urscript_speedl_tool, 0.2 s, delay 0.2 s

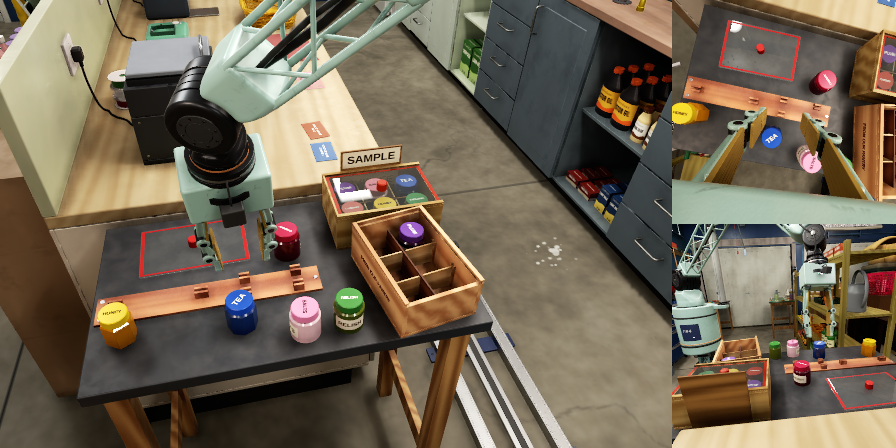R -162 604 643, -5 96 29, 96 -4 29, 68. Base. Camera 740, 0 64 76, 100 0 0

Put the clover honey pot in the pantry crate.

speedl(in_tool([0.008, -0.243, 0.013, 0.14, -0.05, -0.47]), a=5)
rq_move(156)
set_base([0.000, 0.000, 0.00])
